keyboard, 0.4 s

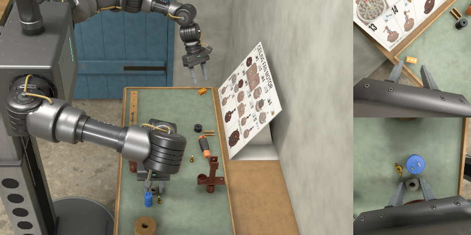R -37 1267 975, 0 100 0, -100 0 -5, 40. L 146 1216 1541, 25 90 -36, -81 -1 -58, 46. Base. Camera 1294, 2 69 73, 100 -4 0

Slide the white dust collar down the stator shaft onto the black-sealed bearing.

R> x6
